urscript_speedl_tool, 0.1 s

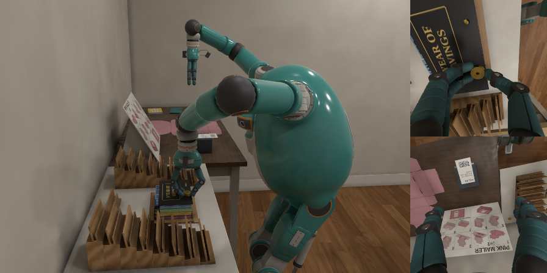R -57 209 1659, -1 100 0, -3 0 -100, 126, tips 0 -75 146, 12 74 147, -12 74 147. L -54 498 1056, -1 100 1, 99 1 -14, 18, tips 0 18 145, 12 -17 146, -12 -16 146. Base. Camera 576, 0 28 96, 100 -1 0

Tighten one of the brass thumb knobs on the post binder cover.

speedl(in_tool([0.000, 0.000, 0.000, 0.00, 0.00, 0.00]), a=5) # right
rq_move(0) # right
set_thumb([0.000, 0.000, 0.000]) # right
set_index([0.000, 0.000, 0.000]) # right
set_middle([0.000, 0.000, 0.000]) # right
speedl(in_tool([0.000, 0.000, 0.000, -0.02, -0.02, 1.89]), a=5) # left
rq_move(249) # left
set_thumb([0.000, 0.000, 0.000]) # left
set_index([0.000, 0.000, 0.000]) # left
set_middle([0.000, 0.000, 0.000]) # left
set_base([0.000, 0.000, 0.00])
